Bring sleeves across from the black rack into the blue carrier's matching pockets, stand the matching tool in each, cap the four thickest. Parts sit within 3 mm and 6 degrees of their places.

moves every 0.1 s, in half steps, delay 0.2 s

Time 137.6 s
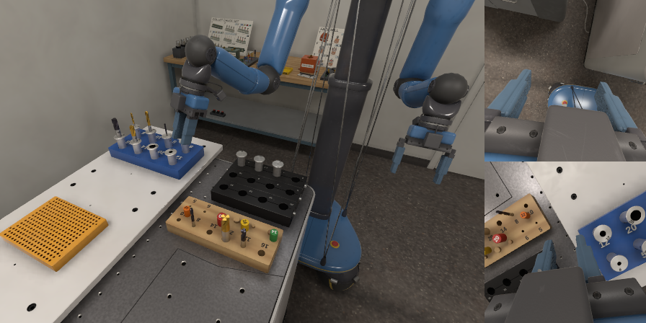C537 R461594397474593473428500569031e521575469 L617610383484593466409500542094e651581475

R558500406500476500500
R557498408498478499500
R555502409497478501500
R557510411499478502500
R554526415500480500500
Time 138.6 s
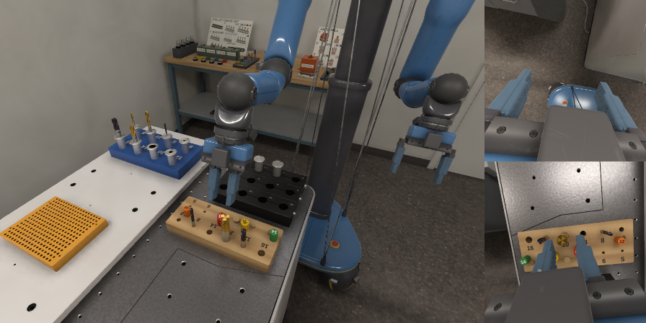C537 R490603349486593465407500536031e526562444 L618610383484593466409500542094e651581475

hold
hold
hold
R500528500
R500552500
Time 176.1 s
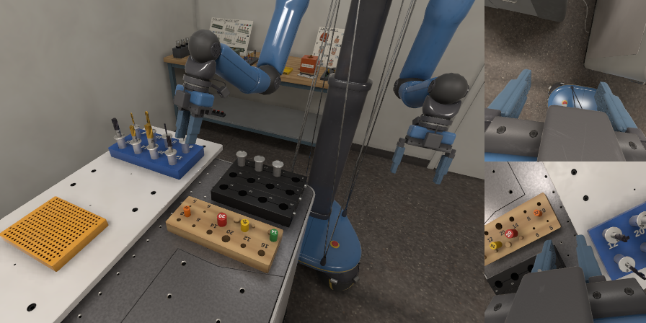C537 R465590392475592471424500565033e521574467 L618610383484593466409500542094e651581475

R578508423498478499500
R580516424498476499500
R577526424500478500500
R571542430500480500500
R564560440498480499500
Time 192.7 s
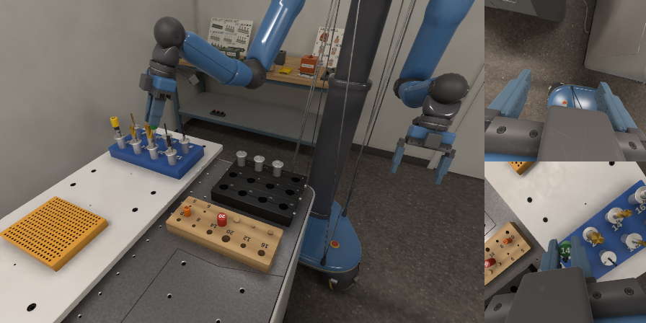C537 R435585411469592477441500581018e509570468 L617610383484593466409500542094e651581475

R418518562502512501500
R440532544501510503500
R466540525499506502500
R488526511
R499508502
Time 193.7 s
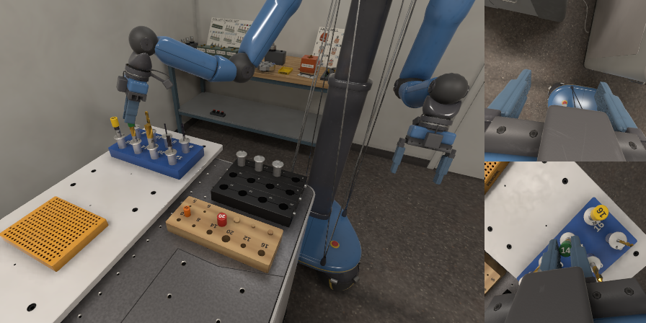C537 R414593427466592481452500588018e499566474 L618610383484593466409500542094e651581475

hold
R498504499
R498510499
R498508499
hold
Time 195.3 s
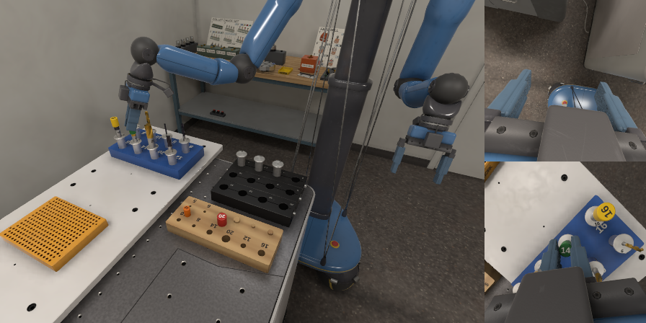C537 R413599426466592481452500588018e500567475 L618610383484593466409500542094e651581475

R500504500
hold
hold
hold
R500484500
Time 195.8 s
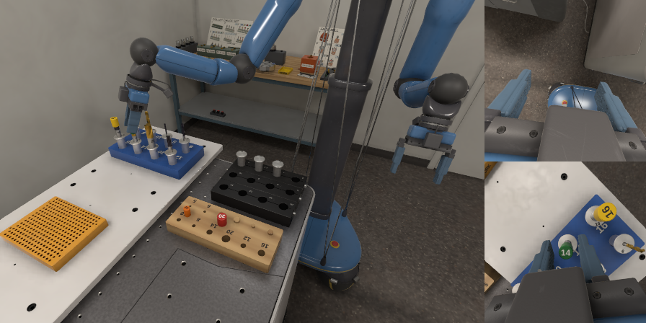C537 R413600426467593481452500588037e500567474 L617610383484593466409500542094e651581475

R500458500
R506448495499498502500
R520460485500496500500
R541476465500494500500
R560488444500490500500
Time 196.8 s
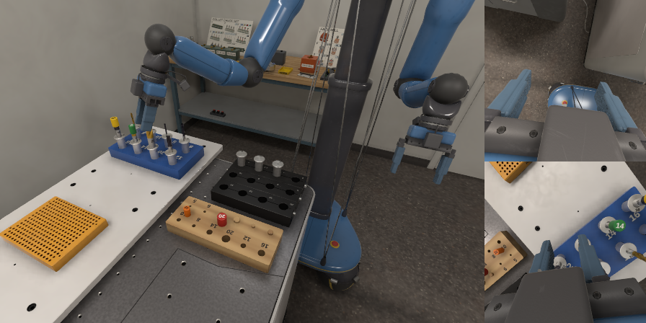C537 R433589409469592477441500581037e506568469 L618610383484593466409500542094e651581475

R579500428500480500500
R579500428498478499500
R582500428499478497500
R581504429501478498500
R579510428500478500500
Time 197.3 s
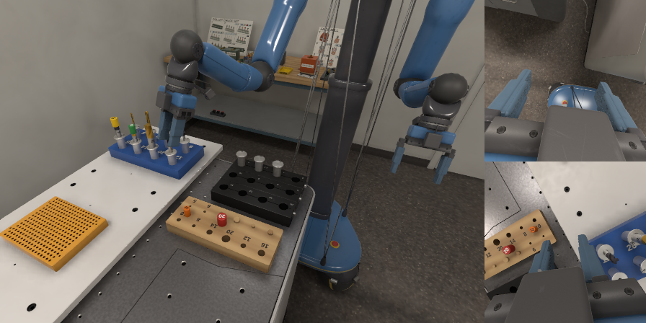C537 R455589389474592471426500567037e515570462 L617610383484593466409500542094e651581475

R578520430500480500500
R575530433498480499500
R570546437498480499500
R562562446500482500500
R548578458500484500500
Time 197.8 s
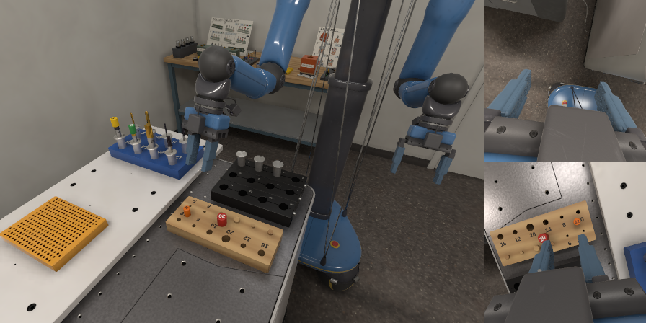C537 R477595369480592467414500551037e522569455 L618610383484593466409500542094e651581475

R536592469498486499500
R523588482497490501500
R510572492497494501500
R501548498500496500500
R499522502
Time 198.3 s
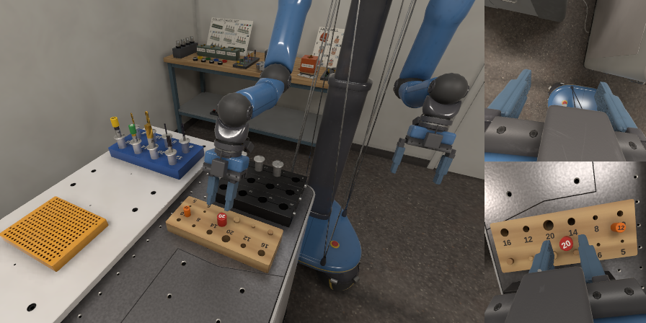C537 R487617360484592465408500540037e527569454 L618610383484593466409500542094e651581475

hold
hold
hold
R502516501
R502532501
R502530501
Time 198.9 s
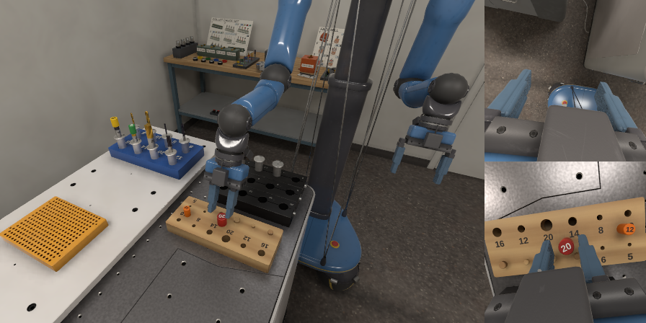C537 R487622360485592465408500539037e527569454 L618610383484593466409500542094e651581475

R500520500
R500512500
hold
hold
hold
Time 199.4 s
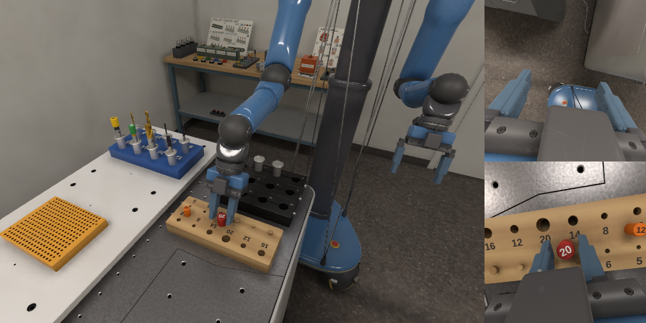C537 R488628360485593465408500539037e527569454 L617610383484593466409500542094e651581475

R502500501500500500463
hold
R500500500
hold
hold
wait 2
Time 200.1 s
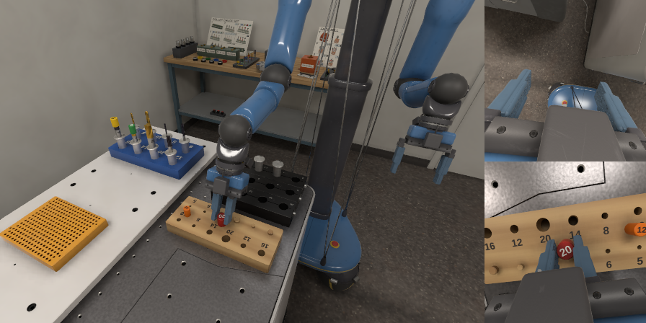C537 R488628360485592465408500539025e527569454 L618610383484593466409500542094e651581475

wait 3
R499468502
R498434503500504500500
R495412507500508500500
R489400512500510500500
R478398521500514500500
R468402532500518500500
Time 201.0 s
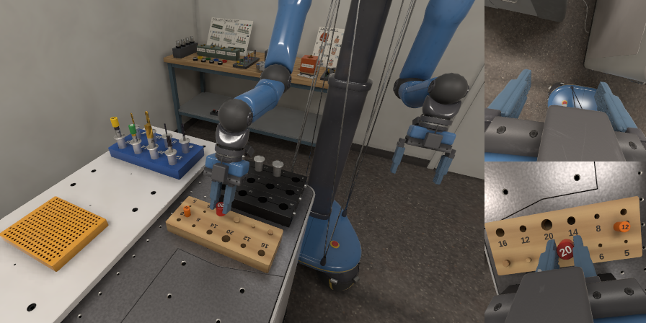C537 R487616361484592465409500542024e527570455 L617610383484593466409500542094e651581475

R455414544501518498500
R444428553501520498500
R434446564500522500500
R428462572502522501500
R425478577502520501500
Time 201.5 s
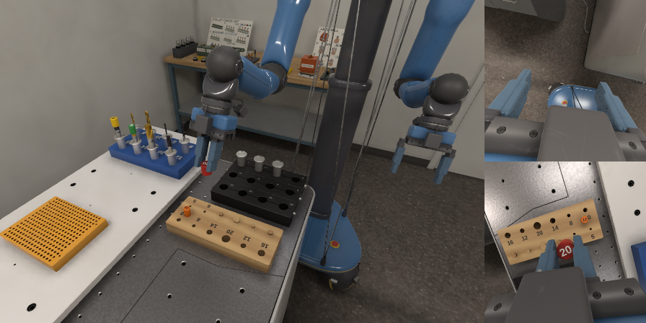C537 R477591371479592468417501555024e523569455 L618610383484593466409500542094e651581475

R424490579500520500500
R423498580500522500500
R422500577502520501500
R423500576502518501500
R424500579500518500500
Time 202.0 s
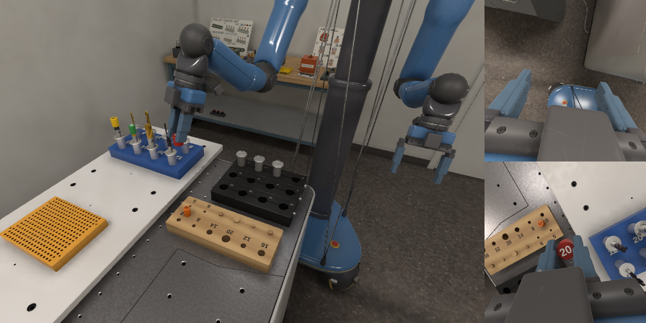C537 R457586392473592473430501571024e516570462 L618610383484593466409500542094e651581475

R424502579500516500500
R426504575500514500500
R438504562502510501500
R454506546
R479504524500502500500
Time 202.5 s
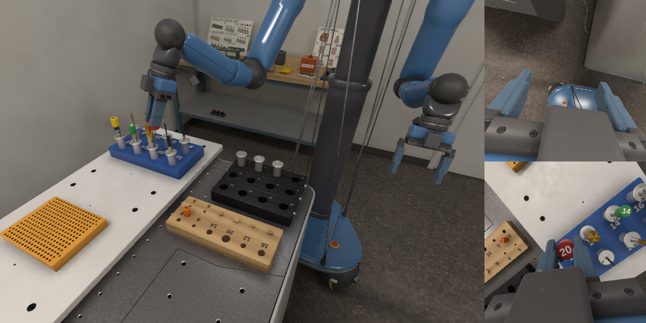C537 R436587413470592477441501581024e509570470 L618610383484593466409500542094e651581475

R495500507
hold
hold
hold
hold
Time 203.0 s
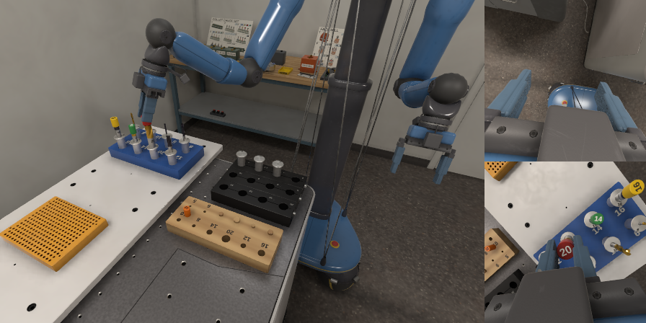C537 R429587419469592478443500582024e506570472 L617610383484593466409500542094e651581475

R500506500
R502512501
hold
hold
hold
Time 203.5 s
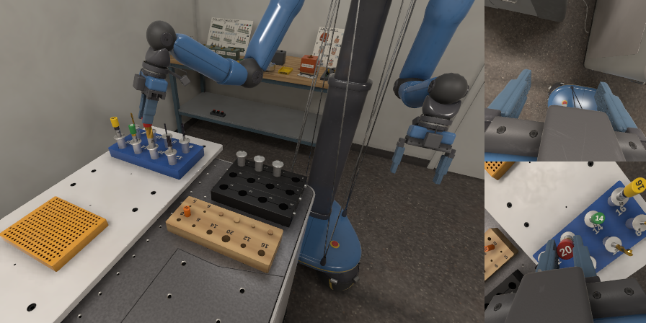C537 R430589419469593478443500582024e507570473 L617610383484593466409500542094e651581475

R500514500
R500526500
R500526500
R500518500
R502510501
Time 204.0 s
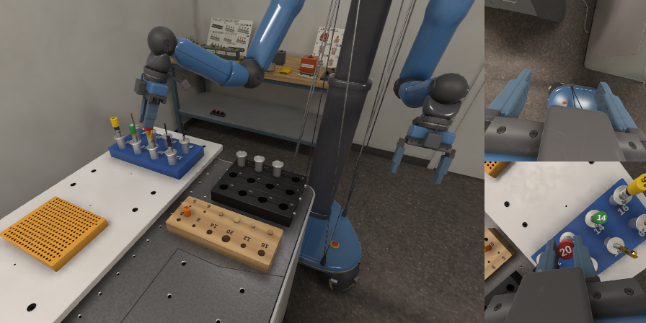C537 R430593419469593478443500582024e508571473 L617610383484593466409500542094e651581475

hold
R500500500
hold
R500500500500500500511
R500500500
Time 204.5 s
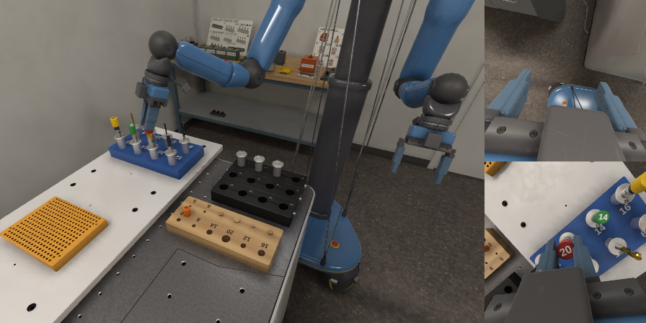C537 R430594419469592478443500582024e508572474 L618610383484593466409500542094e651581475

hold
hold
hold
hold
R500494500
R500468500
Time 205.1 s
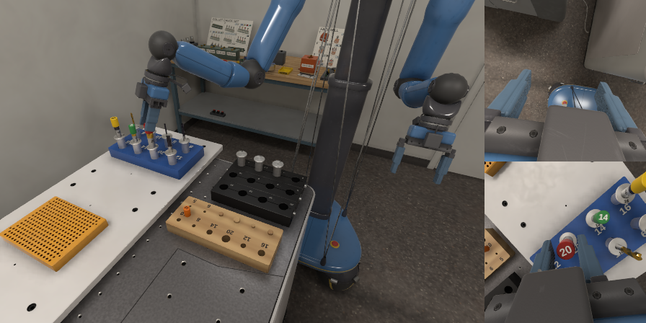C537 R430595419469592478443500582035e509572474 L618610383484593466409500542094e651581475

R502442497500498500500
R516450477500496500500
R530472453500494500500
R546490430500490500500
R556494412500488500500
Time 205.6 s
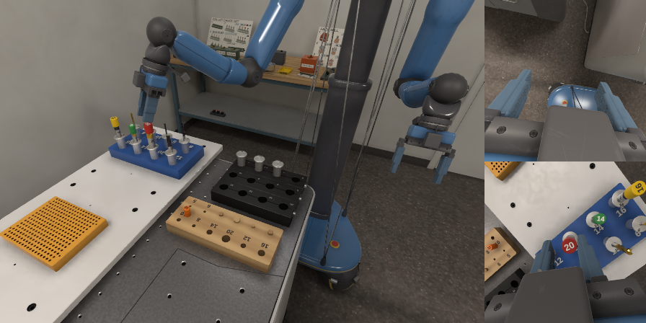C537 R431586417469592477442500582035e506569471 L617610383484593466409500542094e651581475

R559496407500486500500
R559498407500484500500
R561508408500482500500
R559518412500480500500
R554534418500480500500
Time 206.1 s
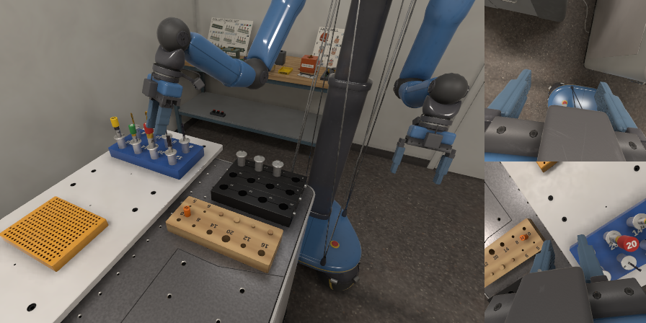C537 R446584394472592474433500574035e510567461 L618610383484593466409500542094e651581475

R548552426498482499500
R540572438498484499500
R531588451500484500500
R522600469499484502500
R514602480497488501500
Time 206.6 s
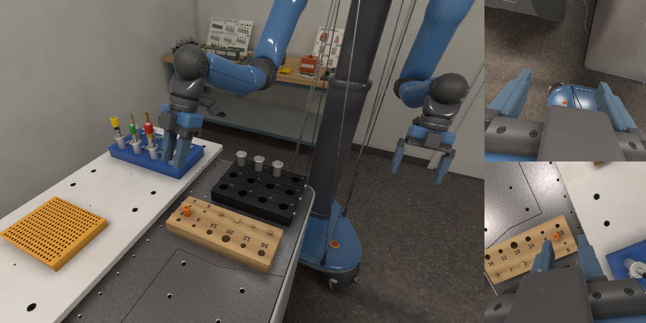C537 R460596372477593470421500561035e516565454 L618610383484593466409500542094e651581475

R507588490498492499500
R501566498
R499536502
hold
hold
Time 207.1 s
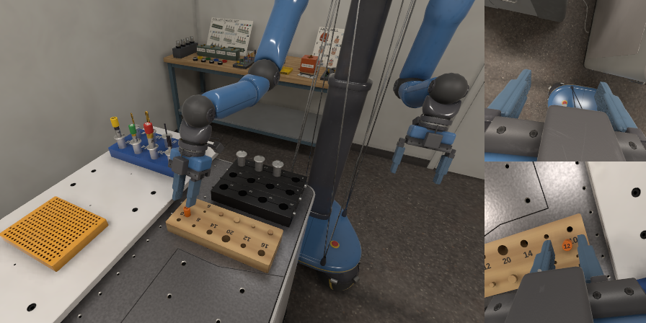C537 R463620367480593468415500553035e518566453 L617610383484593466409500542094e651581475

hold
R501516503
R503532502
R502532501500498500500
R500522500
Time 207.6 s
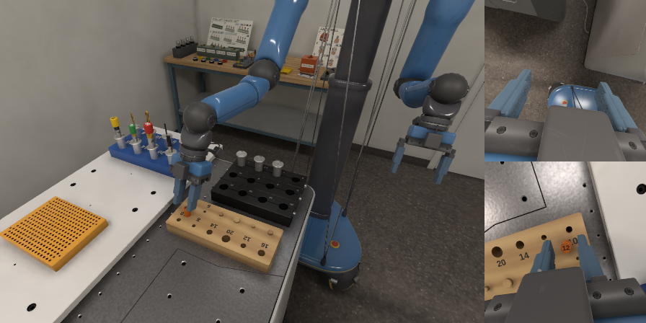C537 R464624367480593468416500553035e518566454 L618610383484593466409500542094e651581475

R500510500
hold
hold
R502498501500500500465
R500500500
hold
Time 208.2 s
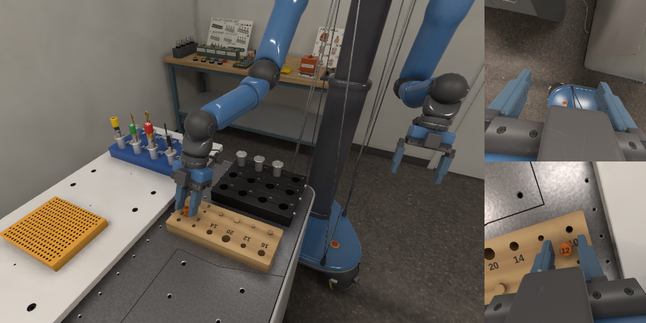C537 R464628367480592468415500553035e518566454 L618610383484593466409500542094e651581475

hold
hold
hold
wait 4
R499468502500502500500
R499434504500504500500
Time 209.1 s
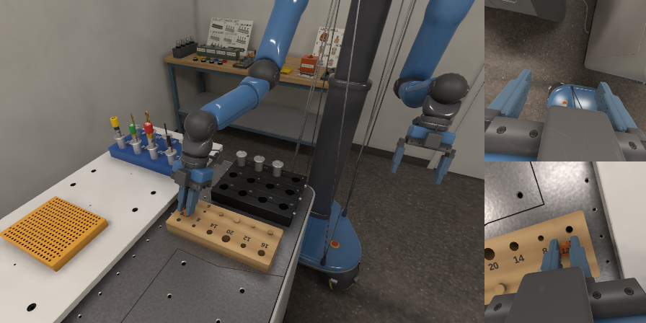C537 R464628367480593468415500553016e518566454 L618610383484593466409500542094e651581475

R499412509500506500500
R494402515500510500500
R488400528500514500500
R482406544500514500500
R474422562501516498500
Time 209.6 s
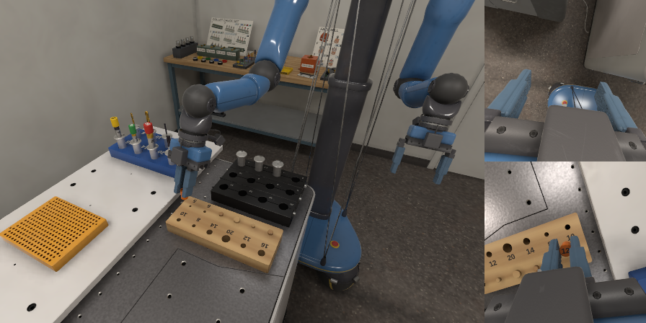C537 R463610369478592468418500557016e518567455 L618610383484593466409500542094e651581475

R467442579503518499500
R462468590503516499500
R458486600500516500500
R458498602500514500500
R461502599500512500500
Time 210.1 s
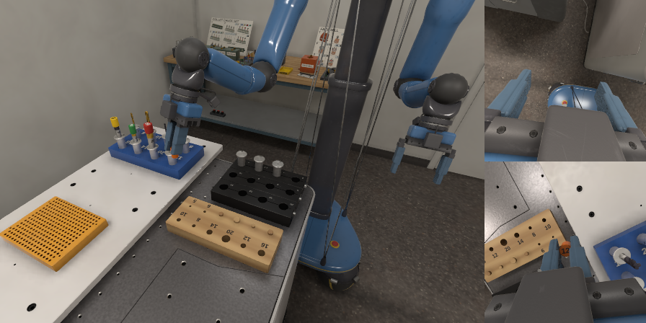C537 R456592387474592472427500568016e516570461 L617610383484593466409500542094e651581475

R468506582502508501500
R476510559502504501500
R487508530
R496502509500502500500
hold
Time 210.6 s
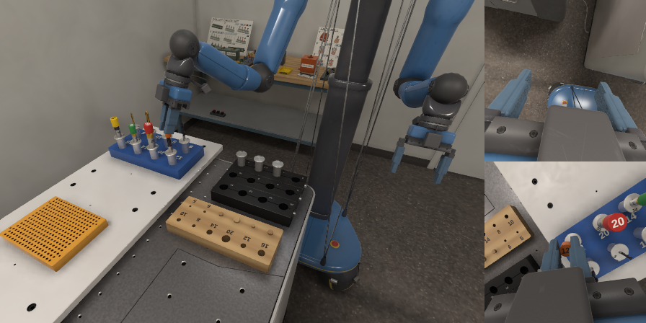C537 R446593411471592474434500575016e516575473 L617610384484593466409500542094e651581475

hold
hold
R500498500
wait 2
R500506500
R501512498
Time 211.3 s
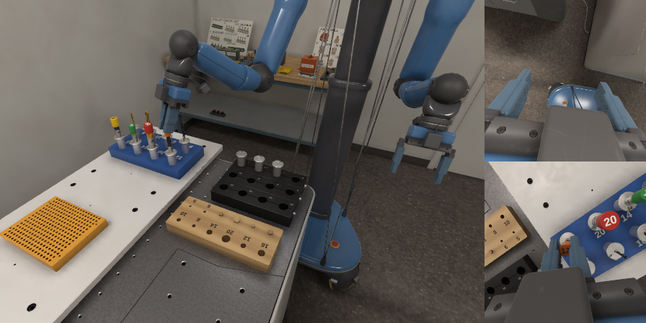C537 R446593412471592474434500575016e516575474 L617610383484593466409500542094e651581475

hold
R500502500
hold
hold
R500512500
R499526502
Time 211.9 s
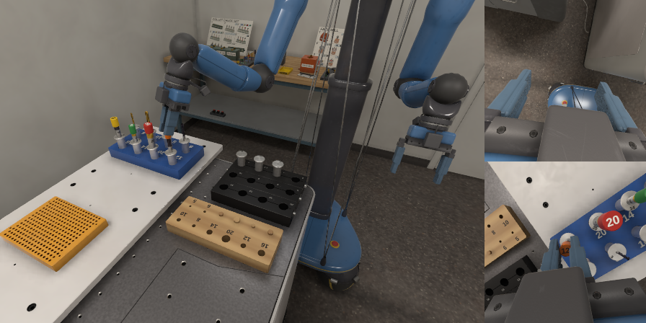C537 R446594412471592474434500575016e517575474 L617610383484593466409500542094e651581475

R501526503
R502518501
R500508500
R500502500
hold
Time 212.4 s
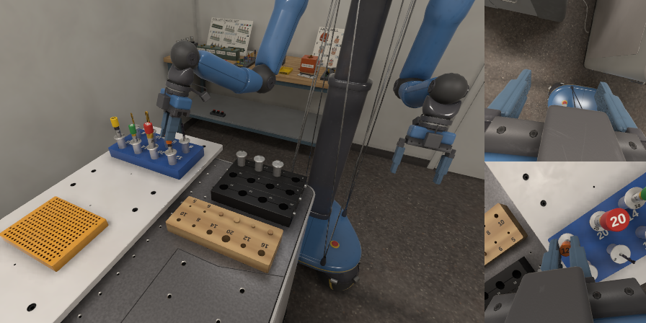C537 R446600412471592474434500575016e518576475 L617610383484593466409500542094e651581475

hold
hold
R500500500500500500511
hold
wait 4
R500496500
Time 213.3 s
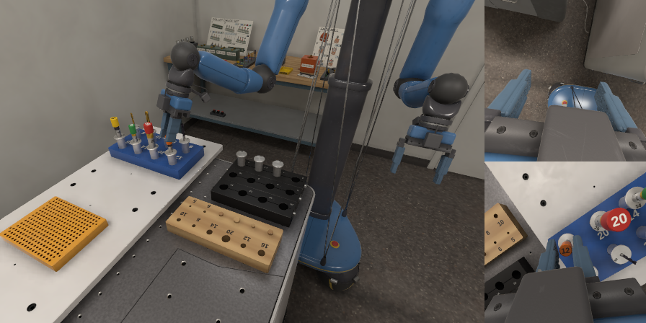C537 R446600412471592474434500575027e518576475 L618610383484593466409500542094e651581475

R500474500
R506454502
R528460505500496500500
R556478510501492498500
R583490514500488500500
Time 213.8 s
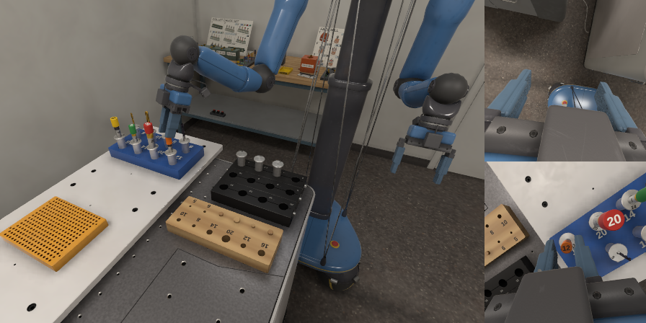C537 R446595412471592474434500575027e517575474 L617610383484593466409500542094e651581475

R598498517500484500500
R605500517500480500500
R607500518500478500500
R605502517501478498500
R605502517501478498500
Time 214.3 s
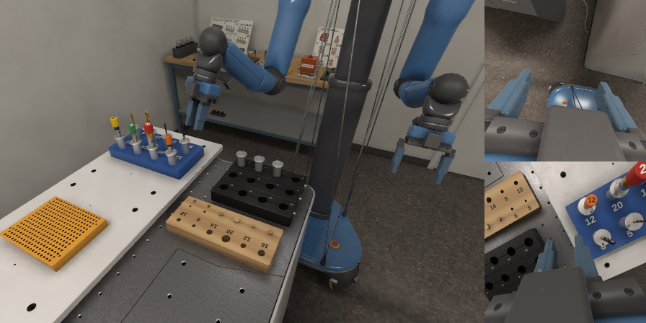C537 R469591416474592471425500566027e530581482 L618610383484593466409500542094e651581475

R605502517501478498500
R602502517501480498500
R591504517500484500500
R574510512500488500500
R548526509499492497500
